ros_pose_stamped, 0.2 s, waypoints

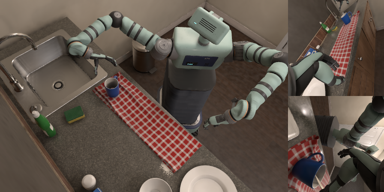R 265 -532 147, 61 43 -67, -58 82 0, 81, tips 13 -19 98, 18 98 99, 3 98 100. L 554 19 123, 0 -1 -100, -18 98 -1, 29, tips 13 -19 105, 18 -60 105, 4 -60 105. Camera 1025 -306 1159, -51 -1 -86, -5 100 2
right_pose: {position: {x: 0.2645, y: -0.5321, z: 0.1472}, orientation: {x: -0.276, y: 0.871, z: 0.121, w: 0.387}}
right_gripper: {position: 0.0806}
right_thumb: {thumb_x: 0.0128, thumb_y: -0.0193, thumb_z: 0.0983}
right_index: {index_x: 0.0179, index_y: 0.0980, index_z: 0.0991}
right_middle: {middle_x: 0.0033, middle_y: 0.0983, middle_z: 0.1004}
left_pose: {position: {x: 0.5537, y: 0.0194, z: 0.1227}, orientation: {x: -0.090, y: 0.996, z: -0.006, w: 0.000}}
left_gripper: {position: 0.0287}
left_thumb: {thumb_x: 0.0125, thumb_y: -0.0185, thumb_z: 0.1047}
left_index: {index_x: 0.0178, index_y: -0.0600, index_z: 0.1052}
left_middle: {middle_x: 0.0037, middle_y: -0.0597, middle_z: 0.1049}

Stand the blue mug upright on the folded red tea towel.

right_pose: {position: {x: 0.2605, y: -0.5355, z: 0.1538}, orientation: {x: -0.276, y: 0.871, z: 0.123, w: 0.387}}
right_thumb: {thumb_x: 0.0130, thumb_y: -0.0191, thumb_z: 0.0980}
right_index: {index_x: 0.0178, index_y: 0.0985, index_z: 0.0983}
right_middle: {middle_x: 0.0034, middle_y: 0.0987, middle_z: 0.1006}
left_pose: {position: {x: 0.5537, y: 0.0193, z: 0.1228}, orientation: {x: -0.090, y: 0.996, z: -0.006, w: 0.000}}
left_gripper: {position: 0.0289}
left_thumb: {thumb_x: 0.0121, thumb_y: -0.0178, thumb_z: 0.1050}
left_index: {index_x: 0.0178, index_y: -0.0593, index_z: 0.1053}
